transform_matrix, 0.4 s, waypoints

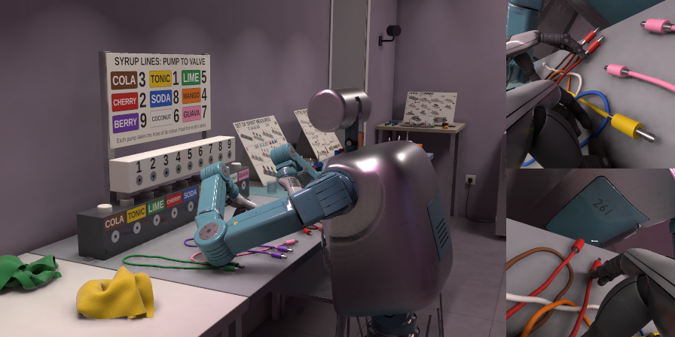R 353 -106 23, 5 7 -100, -73 68 1, 96, tips 16 -12 122, 21 106 124, 4 106 125. L 449 34 0, 6 -7 -100, 57 82 -2, 8, tips 18 -30 106, 18 -63 108, 6 -44 74. Base. Camera -351 1563 520, 45 -88 -18, -89 -46 0
right matrix: -0.683 -0.729 0.055 0.353 -0.725 0.685 0.075 -0.106 -0.092 0.011 -0.996 0.023; gripper: 0.096; thumb: 0.016 -0.012 0.122; index: 0.021 0.106 0.124; middle: 0.004 0.106 0.125
left matrix: -0.822 0.566 0.060 0.449 0.563 0.824 -0.066 0.034 -0.087 -0.020 -0.996 0.000; gripper: 0.008; thumb: 0.018 -0.030 0.106; index: 0.018 -0.063 0.108; middle: 0.006 -0.044 0.074
base: 0.000 0.000 0.000

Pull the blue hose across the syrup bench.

right matrix: -0.683 -0.728 0.051 0.352 -0.725 0.685 0.076 -0.105 -0.090 0.014 -0.996 0.021; thumb: 0.017 -0.008 0.123
left matrix: -0.822 0.566 0.058 0.449 0.563 0.824 -0.066 0.034 -0.085 -0.021 -0.996 -0.003; index: 0.018 -0.064 0.108; middle: 0.006 -0.044 0.075
